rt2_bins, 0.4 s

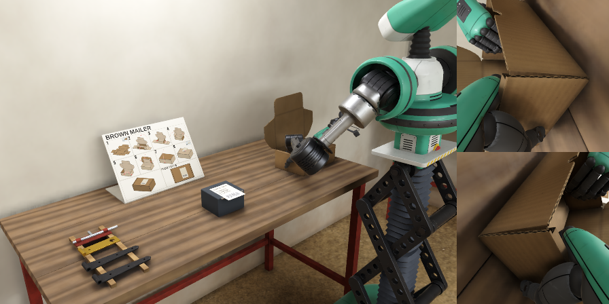R 502 -144 868, 46 -5 -89, -7 99 -9, 5, tips 15 36 124, 20 56 122, 4 56 124, -12 56 121, -27 57 109. L 485 93 880, 59 5 -81, -10 99 -1, 3, tips 17 -37 123, 21 -55 123, 4 -56 124, -13 -57 121, -27 -58 108. Base. Camera -636 1364 1559, 72 -60 -34, -64 -76 -3

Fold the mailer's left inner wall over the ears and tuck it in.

0 128 128 128 128 128 128 255 128 128 128 128 128 128 128 128 128 128 128 128 128 128 128 128 128 125 153 111 128 254 128 128 128 128 128 128 128 128 128 128 128 128 128 128 128 128 128 128
